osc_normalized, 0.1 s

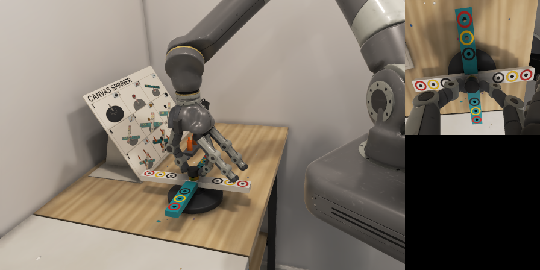R 483 171 96, 1 0 -100, -91 -41 0, 29, tips 0 -29 176, 30 125 157, 0 24 178, -30 125 157. Base. Camera -157 606 508, 74 -55 -39, -61 -79 -6

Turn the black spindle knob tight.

[0.000, 0.003, -0.003, 0.002, -0.009, 0.060, 0.83, 0.000, 0.014, -0.004, 0.000, 0.000, 0.000, 0.000, 0.014, -0.005, 0.000, 0.000, 0.000, 0.000, 0.000, 0.000]
